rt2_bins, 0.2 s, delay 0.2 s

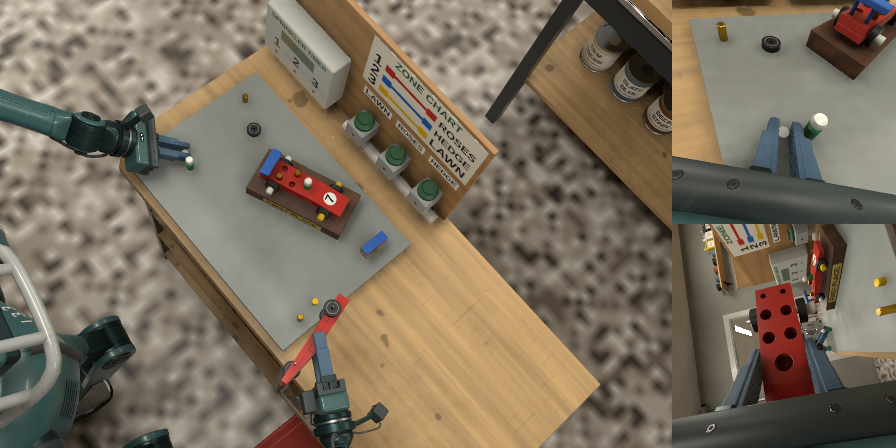R 516 -143 172, 28 96 0, -1 0 -100, 44. L 473 341 28, 77 -25 -59, -32 -95 -2, 12. Base. Camera 299 -289 1420, 26 24 -94, 88 -46 12

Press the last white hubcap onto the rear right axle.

0 128 128 128 128 128 128 176 128 128 138 128 128 128 255 128 128 128
